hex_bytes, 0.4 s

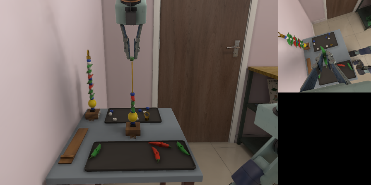R -27 80 730, -1 91 42, 100 0 2, 14. Camera 1170, 0 30 95, 100 0 0

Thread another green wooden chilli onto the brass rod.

71C8039F7800800800EEE
